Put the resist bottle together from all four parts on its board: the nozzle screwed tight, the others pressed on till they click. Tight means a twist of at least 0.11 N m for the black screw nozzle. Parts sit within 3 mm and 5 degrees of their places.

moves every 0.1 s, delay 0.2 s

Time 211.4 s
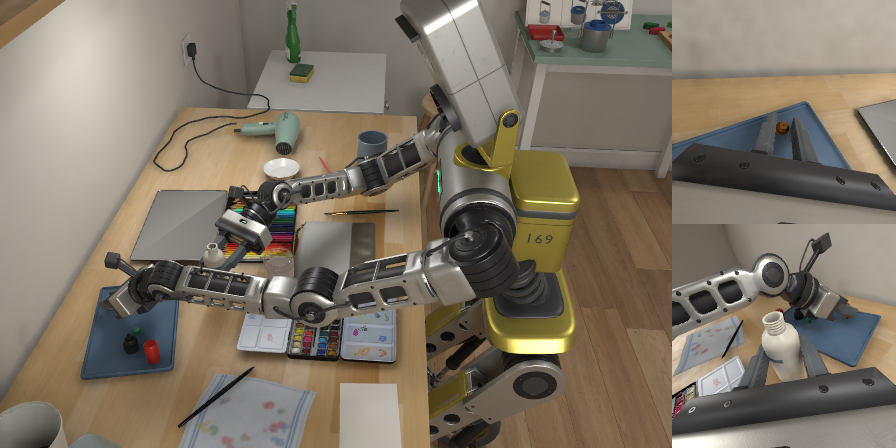C537 R436712493445531423419500558041e523711579 L381729489426557536544500590021e492693453

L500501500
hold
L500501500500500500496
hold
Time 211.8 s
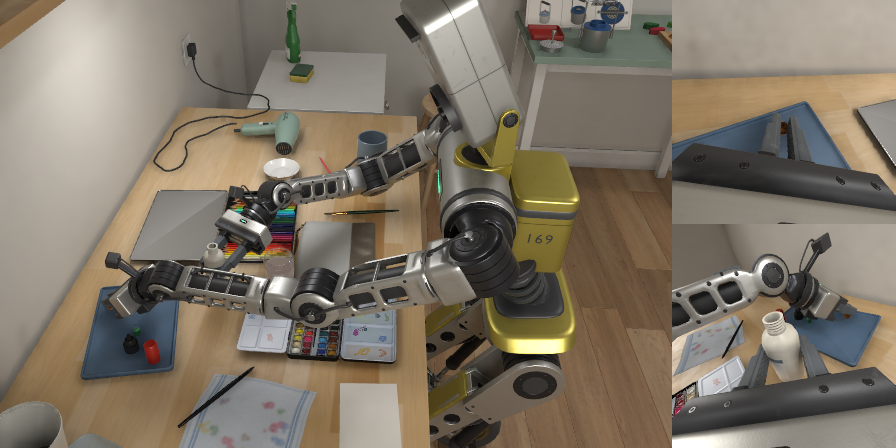C537 R436712493445531423419500558041e523711579 L382729489426557536544500590011e492693453

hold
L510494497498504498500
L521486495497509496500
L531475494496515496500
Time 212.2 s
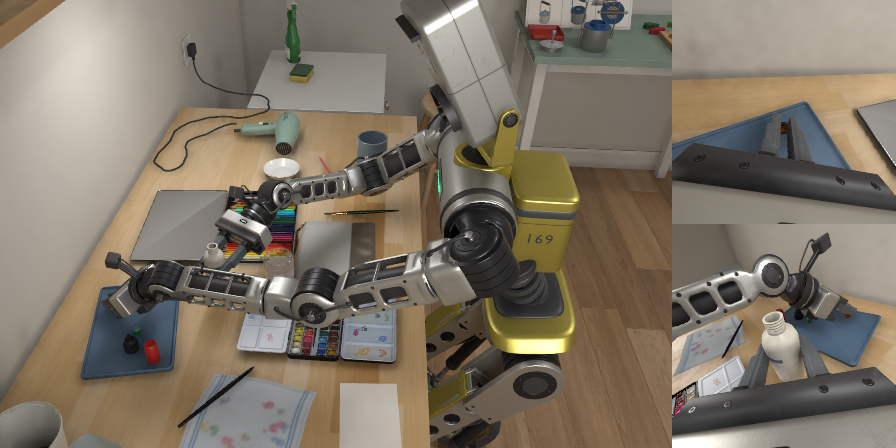C537 R436712493445531423419500558041e523711579 L381729489426557536544500590011e492693453

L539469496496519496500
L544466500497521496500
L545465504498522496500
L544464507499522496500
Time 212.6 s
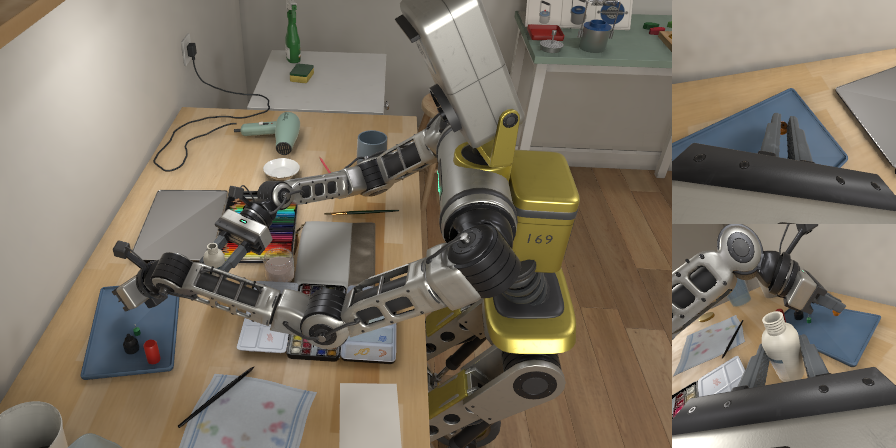C537 R436712493445531422419500558041e523711579 L394721487437563546560502580011e497703448

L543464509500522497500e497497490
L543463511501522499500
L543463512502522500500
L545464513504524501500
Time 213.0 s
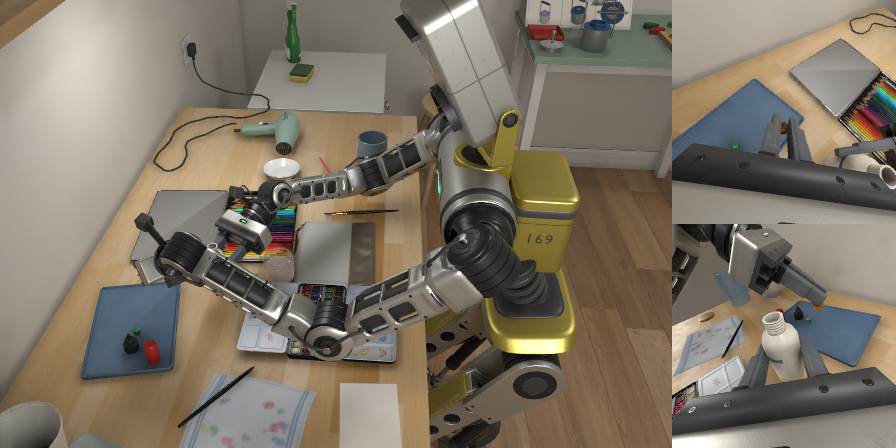C537 R436712493445531422419500558041e523711579 L412706490457567561581500558011e498705444

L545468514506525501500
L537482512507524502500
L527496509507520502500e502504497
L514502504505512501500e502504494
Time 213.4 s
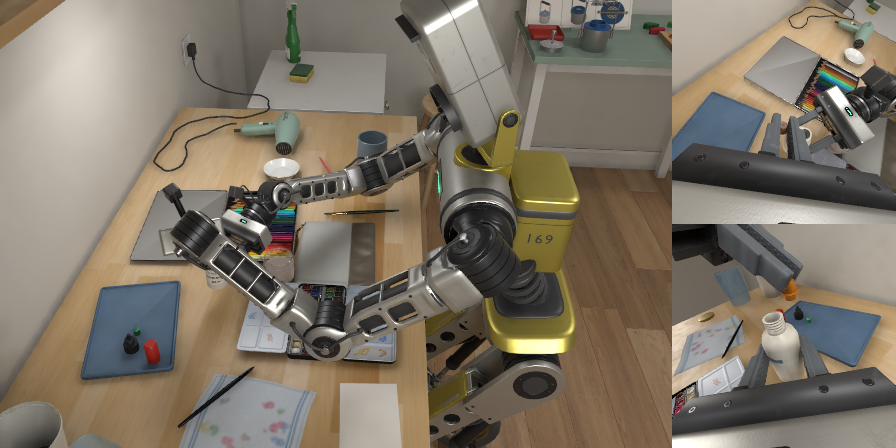C537 R436712493445531423419500558041e523711579 L431692495478563575596499528011e497704444

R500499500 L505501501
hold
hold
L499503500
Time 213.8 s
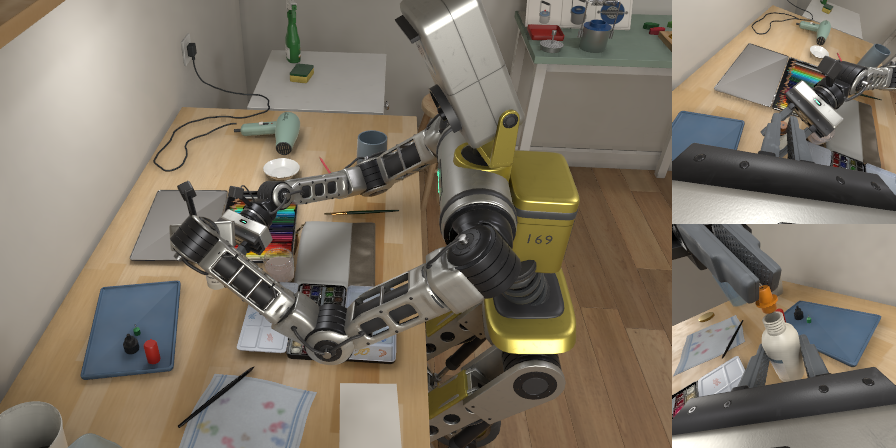C537 R436712493445531423419500558041e523711579 L438691497492557582600500510011e498705442

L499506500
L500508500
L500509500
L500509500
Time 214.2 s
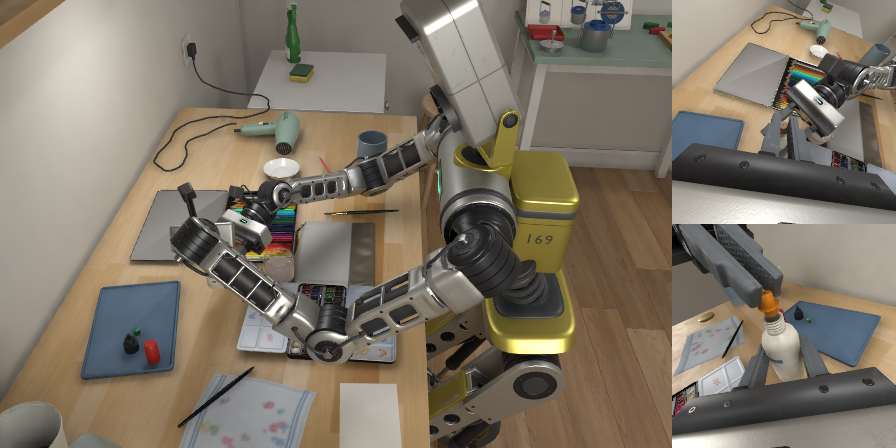C537 R436712493445531423419500558041e523711579 L438693497492557582600500510011e498706442

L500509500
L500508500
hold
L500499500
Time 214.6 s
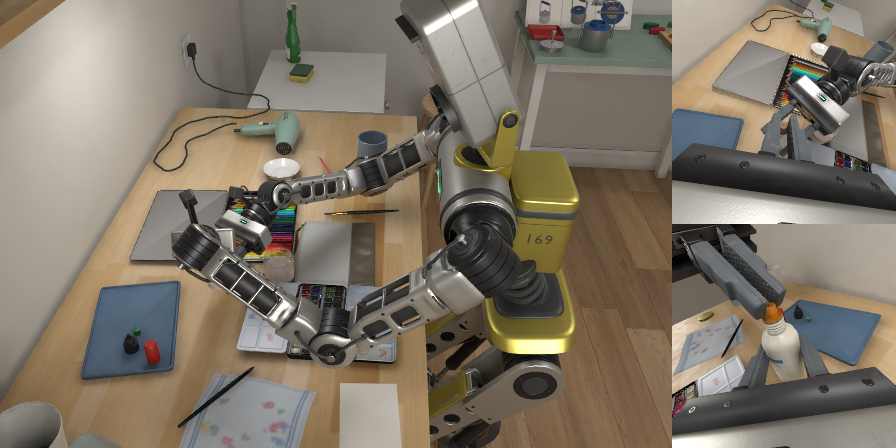C537 R436712493445531423419500558041e523711579 L438696497492557582600500510011e500707442

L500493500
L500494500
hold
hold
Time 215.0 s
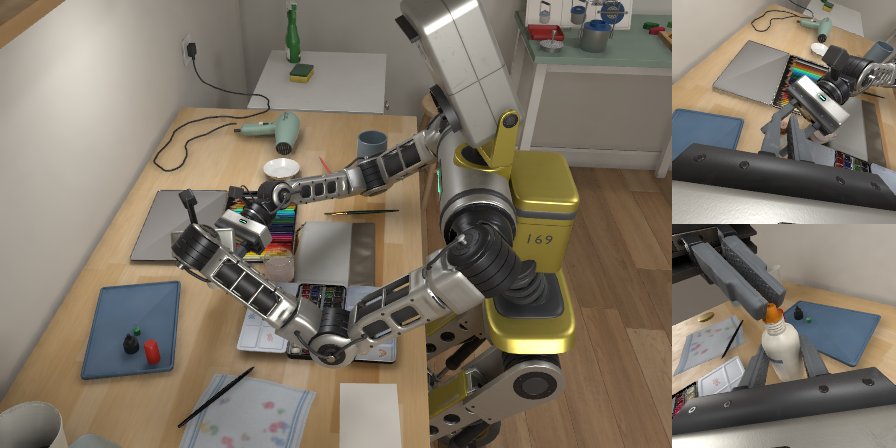C537 R436712493445530423419500558041e523711579 L438695497492557582600500510011e499707442

hold
L500498500500500500514
hold
hold
hold
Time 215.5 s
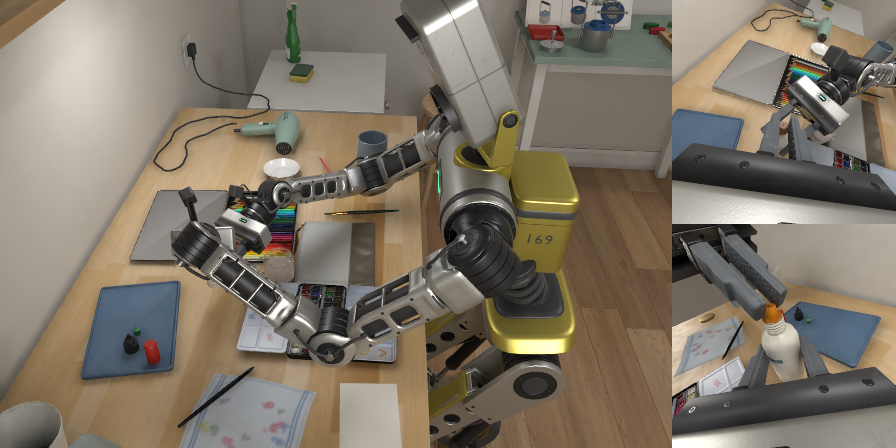C537 R436712493445531422419500558041e523711579 L438694497492557581600500510025e499706442

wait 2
L496502492498497499504
L491504483495494497500
L484509474491491495500
L478515470489489494503
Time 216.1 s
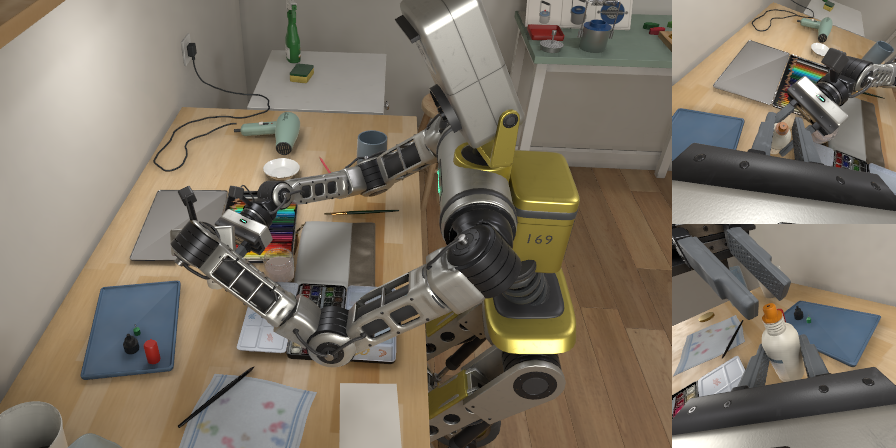C537 R436712493445531423419500558041e523711579 L437694496491558581599499511025e499706442

L474520467489487494500
L472522467490486495504
L471523467490485495500
L471523467490485496503
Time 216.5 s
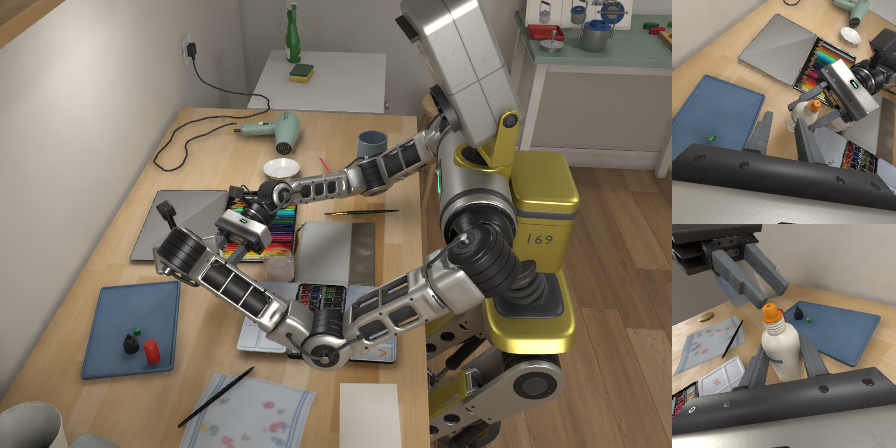C537 R436712493445531423419500558041e523711579 L429700484485570570596494527032e496702436

L471523467490484497500
L471523468490484498500
L472524470491484498500
L473524473491484499503
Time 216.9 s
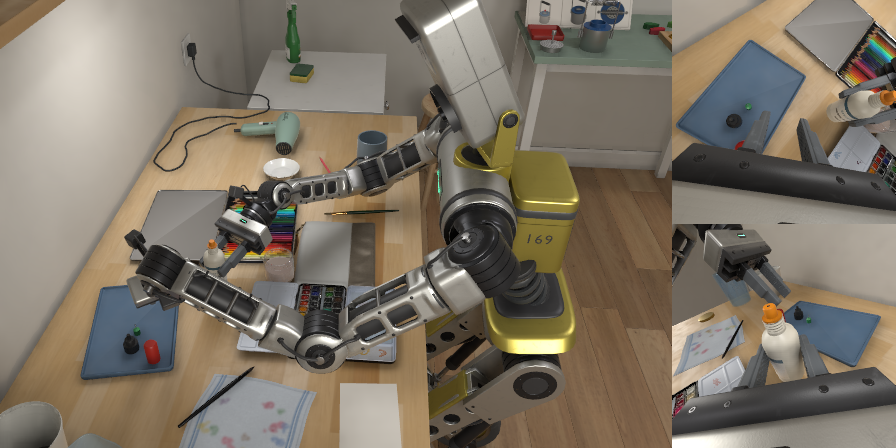C537 R436712493445531423419500558041e523711579 L416710470476580554587493548039e494698432

L479521481493487500500
L485516489495490500500
L492510496
hold
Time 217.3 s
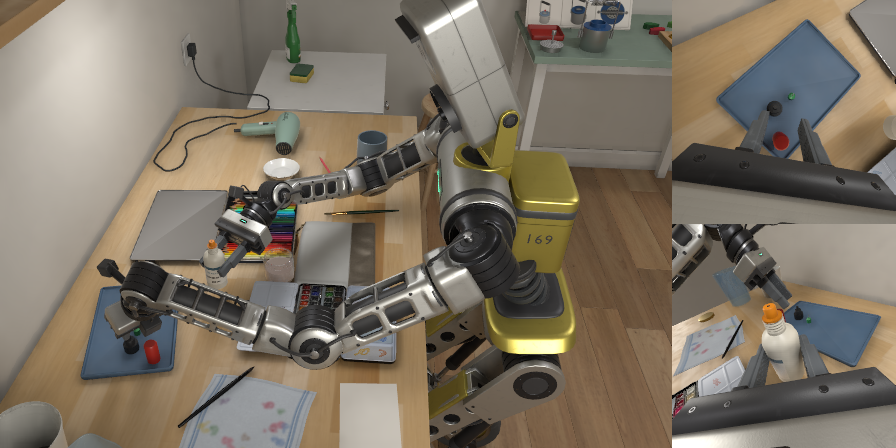C537 R436712493445531423419500558041e523711579 L405720459468587538575498567042e491694431

hold
hold
L498506503500500500503
L496512505500500500497
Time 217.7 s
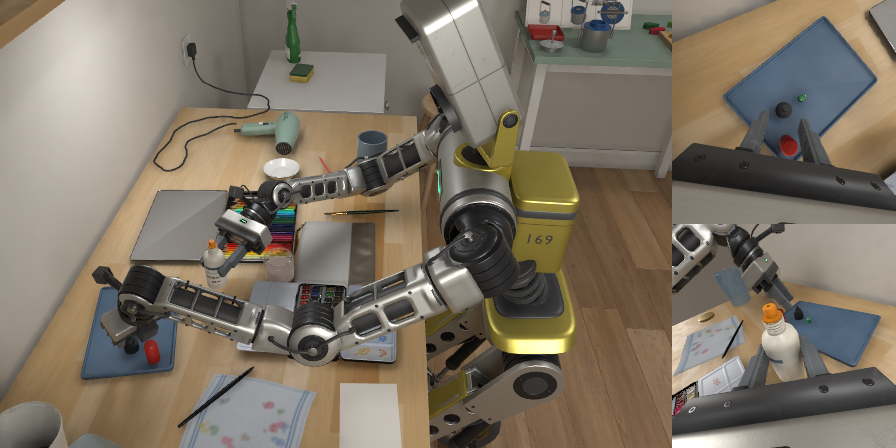C537 R436712493445531423419500558041e523711579 L403722458466587535571500570042e491694432

L494516507
L493517507
L493517507
L495514505
